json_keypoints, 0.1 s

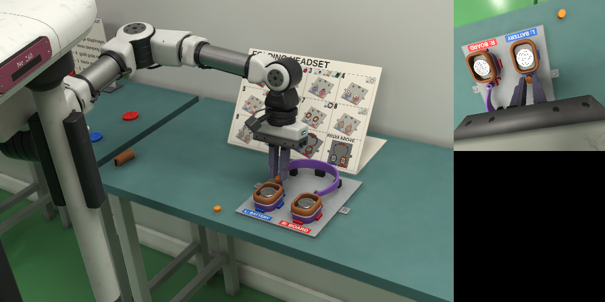R 481 -419 796, -18 7 -98, 33 95 1, 13. Base. Camera -683 -715 1546, 82 29 -49, 27 -96 -10
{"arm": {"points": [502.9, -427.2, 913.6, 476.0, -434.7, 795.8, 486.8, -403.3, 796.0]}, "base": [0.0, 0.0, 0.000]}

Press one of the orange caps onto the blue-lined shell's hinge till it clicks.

{"arm": {"points": [502.6, -427.5, 907.0, 477.5, -428.5, 789.2, 484.1, -409.3, 789.4]}, "base": [-0.1, -0.1, 0.000]}
